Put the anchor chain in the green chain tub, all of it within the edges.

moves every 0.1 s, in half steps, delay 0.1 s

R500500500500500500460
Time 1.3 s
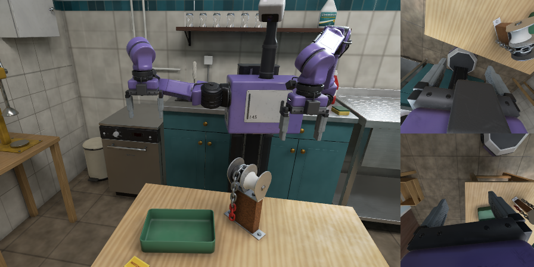C523 R453573448500600500600500502094e443557521 L575574407500600500400500499094e621507476

R503500497500498500460
R507502493499494499466
R515504484499486496500
R524508473496476493500
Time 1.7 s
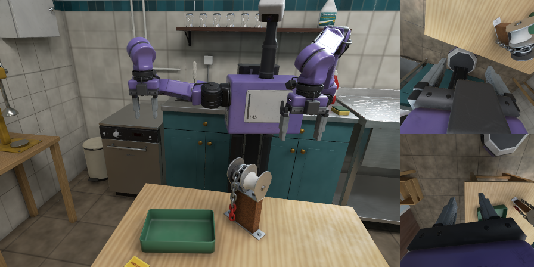C523 R454573448500600500600500503051e443557521 L575574407500600500400500499094e621507476

R535512461496468490500
R541514453495460488500
R547516447494456487500
R550516448492454485500
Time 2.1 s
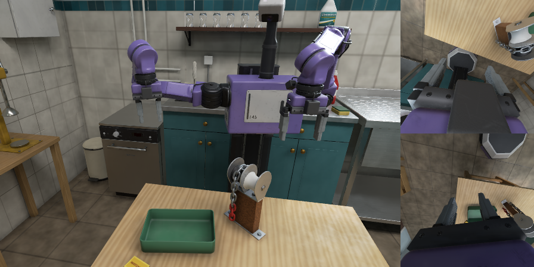C523 R459575441506600498597494522051e442560516 L575574407500600500400500499094e621507476

R551516446492452485500
R550516448492452485500
R548514446492452485500
R548514446492454485500e506512446
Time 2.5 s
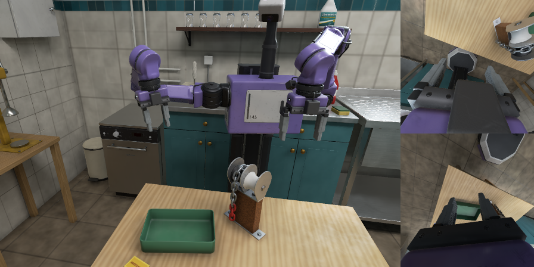C523 R468578433515599498587488547051e442563507 L575574407500600500400500499094e621507476

R548514446492454485500e506506446 Le500498500
R550516448494454487500
R550516448494454487500
R548516449494454487500
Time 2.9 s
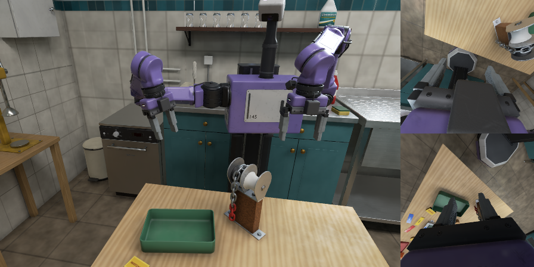C523 R476580424524597499570483569051e443565498 L575574407500600500400500499094e621507476

R548516449492454485500
R548514449492454485500
R548514449492454485500
R548514449492452485500
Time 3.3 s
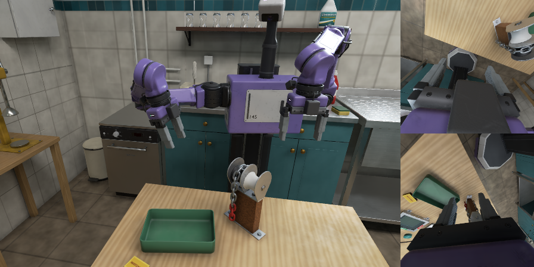C523 R484583415531595503548481586051e445566488 L575574407500600500400500499094e621507476

R548514449492452485500
R548516449492454485500
R547516450492454485500
R547516450492454485500
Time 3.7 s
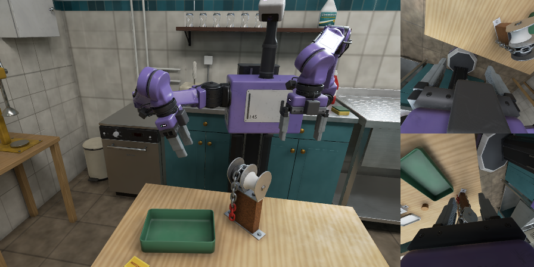C523 R492585407537592509521482596051e450567478 L575574407500600500400500499094e621507476

R547516450491454487500
R547514450491454487500
R547516450491454487500
R547514450494454487500
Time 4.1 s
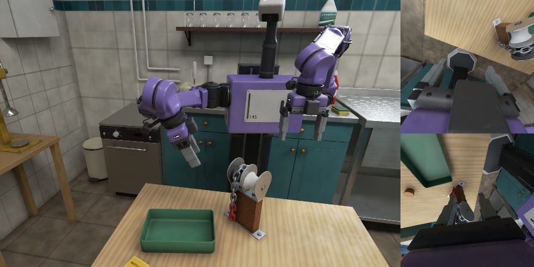C523 R499588399541590516494485599051e456567468 L575574407500600500400500499094e621507476

R547516450494454487500
R547516450494454487500
R547516450492454485500
R545514452492454485500
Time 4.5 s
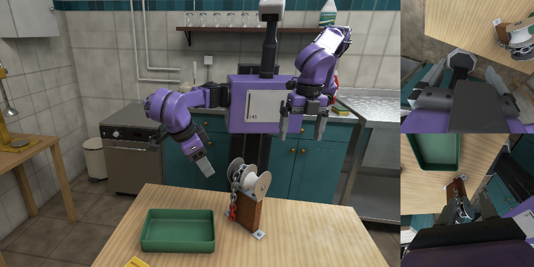C523 R507591391543587525467490594051e465565458 L575574407500600500400500499094e621507476

R546518456492456485500
R546524461492458488500
R544536471493464490500
R542546484495474494500
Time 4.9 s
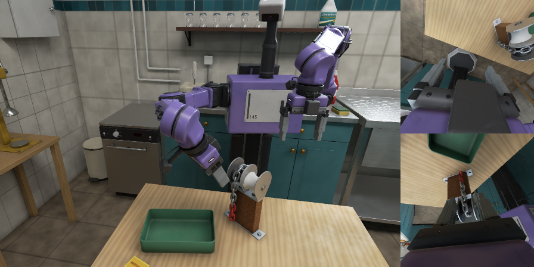C523 R515594384542584533443497582051e477562448 L575574407500600500400500499094e621507476

R534548496496484496500
R525544504497492497500
R515530508
hold
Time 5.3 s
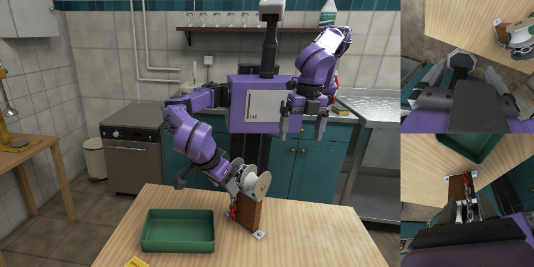C523 R520602383541584535435500576051e483564445 L575574407500600500400500499094e621507476

R503504503500500500500
hold
R500500500
hold
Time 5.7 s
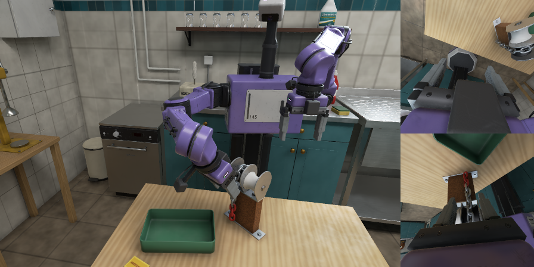C523 R521603383541584535435500576051e482566446 L575574407500600500400500499094e621507476

R501502501
R507510505
R512520511
R522536518
R527544524
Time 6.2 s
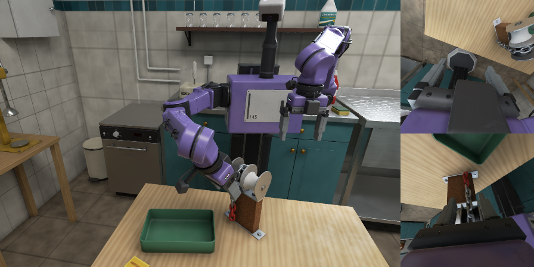C523 R522605384541584535435500576051e481567446 L575574407500600500400500499094e621507476

R527542524
R523532520
R513518512
hold
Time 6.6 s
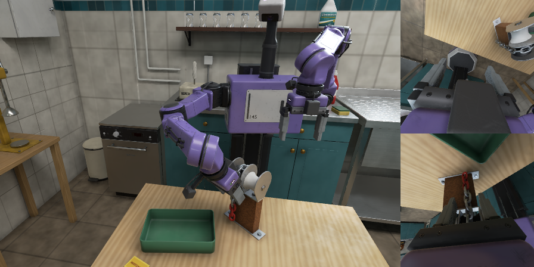C523 R526611388541584535435500576051e478572448 L575574407500600500400500499094e621507476

hold
hold
R500500500500500500460
R500500500500500500460
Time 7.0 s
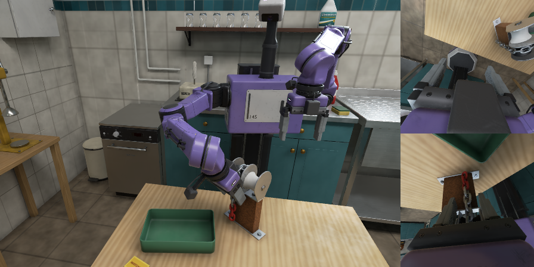C523 R527612388541584535435500576050e478573448 L575574407500600500400500499094e621507476

R500500500500500500463
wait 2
R497496497
R495490494
R488480489
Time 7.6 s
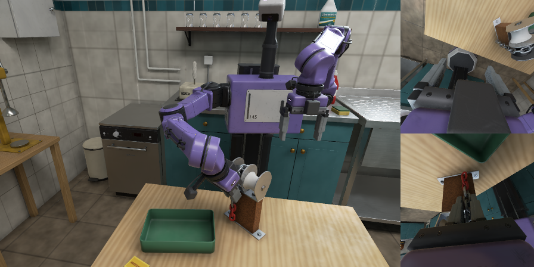C523 R527612388541584535435500576019e478573448 L575574407500600500400500499094e621507476

R484468485
R478454482497500503500
R477440480495500507500
R476426482491500511500
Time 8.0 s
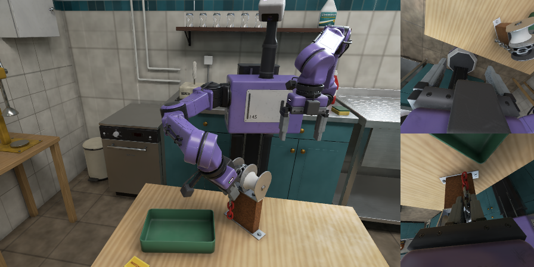C523 R524608386541584535435500576019e479570447 L575574407500600500400500499094e621507476

R478412482489500515500
R482402486483500520500
R488394489482500524500
R497386497477500528500
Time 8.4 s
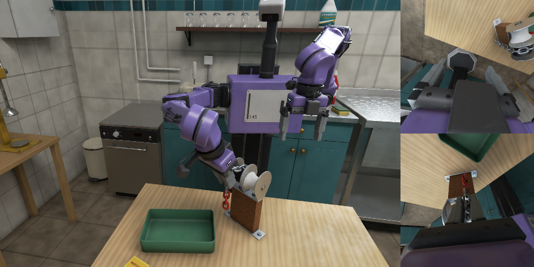C523 R521595383535589530435500576019e481561447 L575574407500600500400500499094e621507476

R503380503474500531500
R511374509471500534500
R513370512471500534500
R519368515471500534500
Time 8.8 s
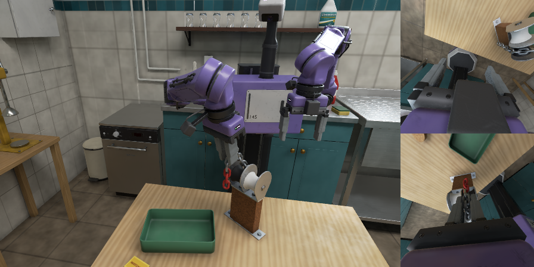C523 R520576383519597516435500576019e482548449 L575574407500600500400500499094e621507476

R519366515471500534500
R516368515474500534500
R512370511474500531500
R501380501479500527500
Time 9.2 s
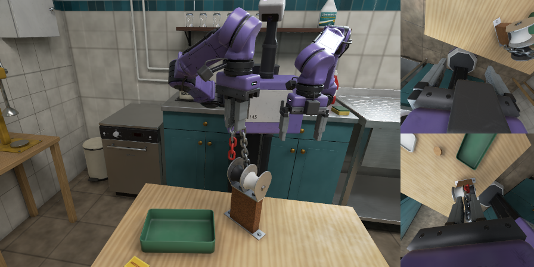C523 R523554385500600500435500576019e487534453 L575574407500600500400500499094e621507476

R489392491480500523500
R473414481483500520500
R462438475486500518500
R448472469489500512500
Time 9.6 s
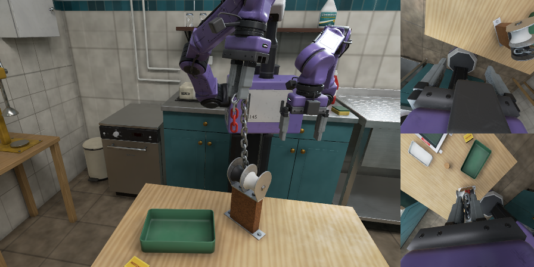C523 R522536384486598488435500576019e498522457 L575574407500600500400500499094e621507476

R440502465494500508500
R431536465
R427560466
R431584473
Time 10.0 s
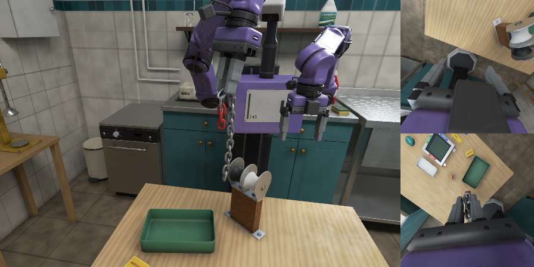C523 R513534379480597484436499576019e499522456 L575574407500600500400500499094e621507476

R436594479
R445596487
R455586492
R463572495
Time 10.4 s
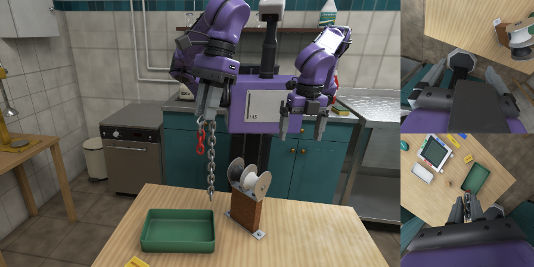C523 R502549374480597484436499576019e486530455 L575574407500600500400500499094e621507476

R472558496
R479542497
R487526501
R493512501
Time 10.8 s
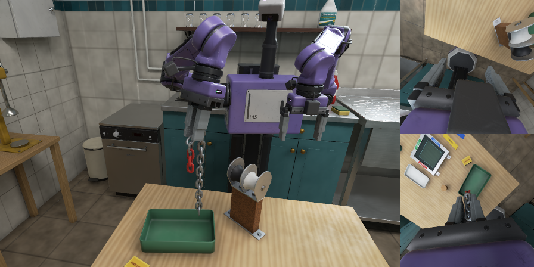C523 R496560373480597484435499576019e479537455 L575574407500600500400500499094e621507476

hold
hold
hold
R501498501
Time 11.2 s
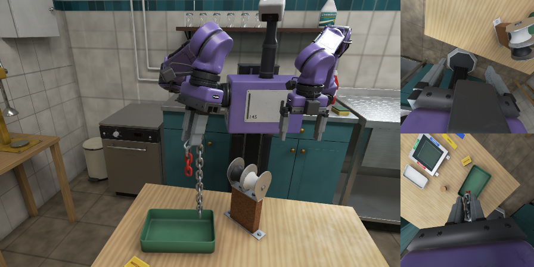C523 R495562373480597484435499576019e478538456 L575574407500600500400500499094e621507476

hold
hold
hold
R501506501
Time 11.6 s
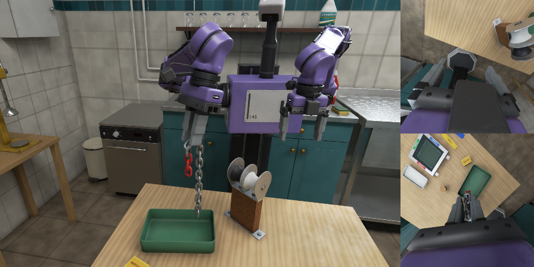C523 R495562373480597484435499576019e478538456 L575574407500600500400500499094e621507476

R501520501500500497500
R503544503503500495500
R500566503505500493500
R496588504508498491500
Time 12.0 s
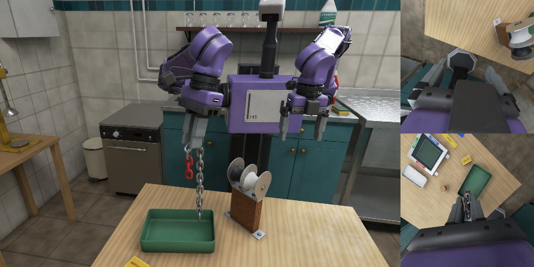C523 R496565373481597484435500576019e476539456 L575574407500600500400500499094e621507476

R487600504508498491500
R477608504508500488500
R466608504508500488500
R456608505508500488500
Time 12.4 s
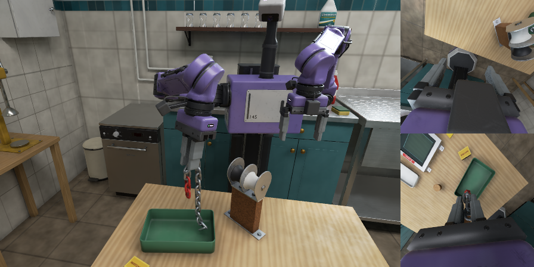C523 R494581374486598488435500576019e471547456 L575574407500600500400500499094e621507476

R449606506509500489500
R446606506509500489500
R445606504509500489500
R445604504509500489500
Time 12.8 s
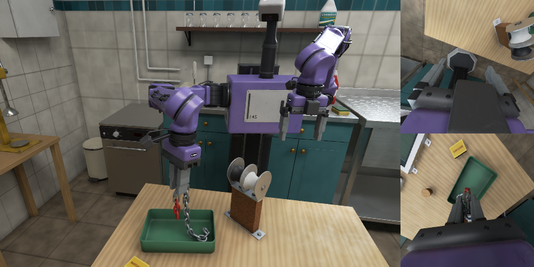C523 R486599374492599493435500576019e466556457 L575574407500600500400500499094e621507476

R447602504508500491500
R455596503506500492500e493550501
R464588502505500493500
R477576502
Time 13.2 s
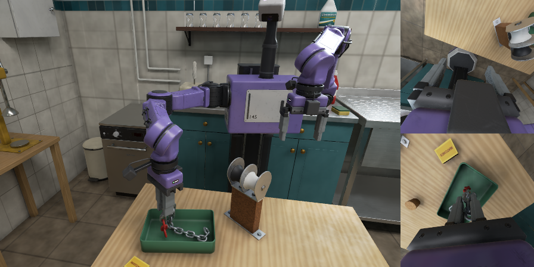C523 R477616374498600498435500576019e464564458 L575574407500600500400500499094e621507476

R487560501503500497500
R494542503
R499528501
hold
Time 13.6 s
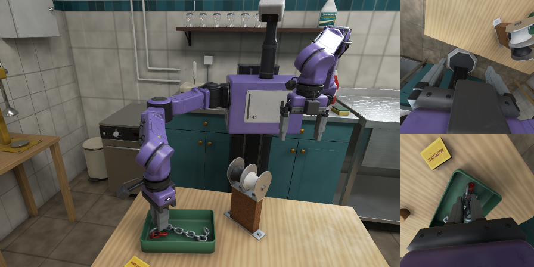C523 R474627375500600500435500576019e465570458 L575574407500600500400500499094e621507476

R500506500
hold
hold
hold
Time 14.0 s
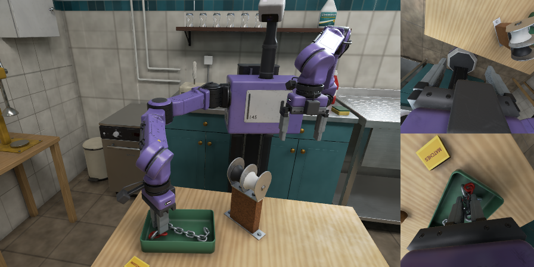C523 R474630375500600500435500576019e465570458 L575574407500600500400500499094e621507476

hold
R500496500499500501523
R500492500
R500480500
R501462501
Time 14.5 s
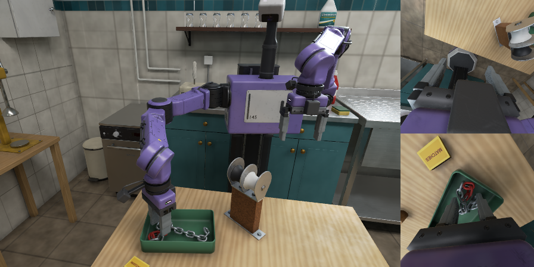C523 R474629374500600500435500576042e464570458 L575574407500600500400500499094e621507476

R501428501
R501398501
R500376500
R501374501
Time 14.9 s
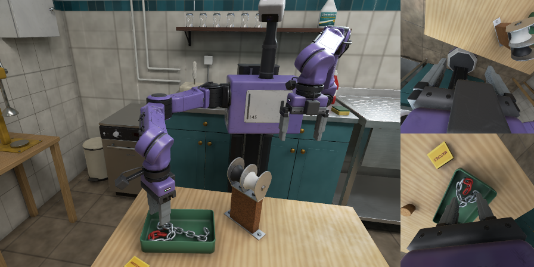C523 R474617375500600499435500576042e464566458 L575574407500600500400500499094e621507476

R501394501
R500422500501500499500
R500456500
hold
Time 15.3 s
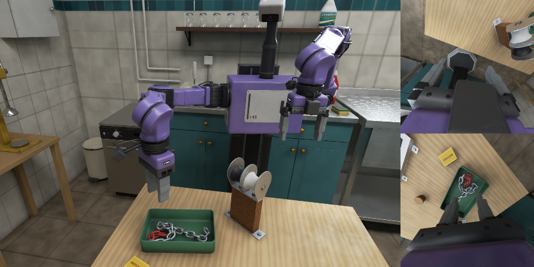C523 R474600375500600499435500576042e466558458 L575574407500600500400500499094e621507476

hold
hold
hold
hold
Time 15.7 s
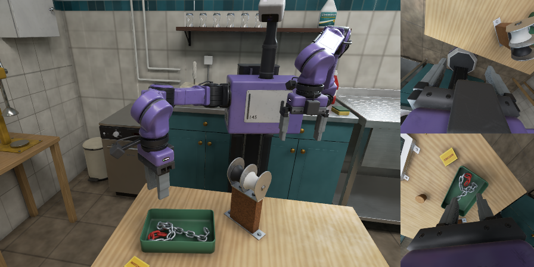C523 R474599375500600500435500576042e466556457 L575574407500600500400500499094e621507476

hold
hold
hold
hold
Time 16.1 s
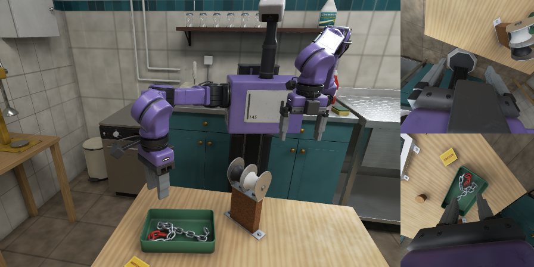C523 R474599375500600500435500576042e466556457 L575574407500600500400500499094e621507476

done
